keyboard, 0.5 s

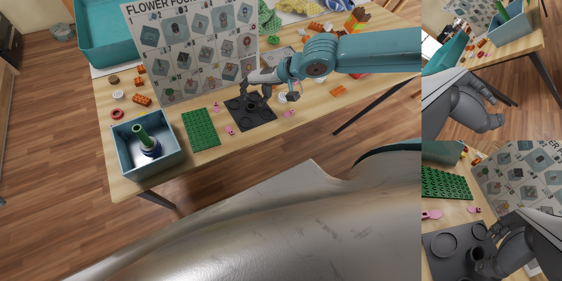R 142 434 378, 0 100 0, -81 0 59, 41, tips 15 18 125, 24 74 126, 6 75 125. L -502 408 30, 0 100 0, -44 0 -90, 10, tips 15 -29 124, 15 -64 126, 7 -43 74. Base. Camera 490, 0 89 46, 100 0 0

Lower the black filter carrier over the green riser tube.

R> a1 f16
